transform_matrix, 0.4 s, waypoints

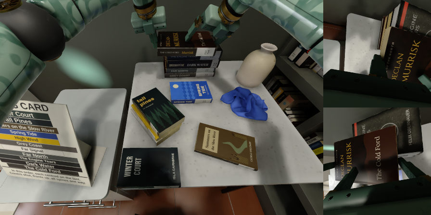R 758 -64 949, 39 38 -84, 29 -91 -28, 110. L 747 115 928, 26 -14 -95, 12 -98 18, 0. Base. Head 9 52. Camera 226 11 1188, 61 9 -78, 15 -99 0
right matrix: 0.875 0.290 0.388 0.758 0.133 -0.914 0.383 -0.064 0.466 -0.283 -0.838 0.949; gripper: 0.110
left matrix: 0.958 0.118 0.262 0.747 0.159 -0.977 -0.140 0.115 0.239 0.176 -0.955 0.928; gripper: 0.000
base: 0.000 0.000 0.000
head: 0.150 0.900

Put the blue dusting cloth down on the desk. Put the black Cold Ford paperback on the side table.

right matrix: 0.872 0.314 0.376 0.754 0.141 -0.896 0.421 -0.053 0.469 -0.314 -0.825 0.951; gripper: 0.108
left matrix: 0.959 0.104 0.265 0.746 0.153 -0.973 -0.171 0.105 0.240 0.205 -0.949 0.931
base: -0.002 0.002 -0.001
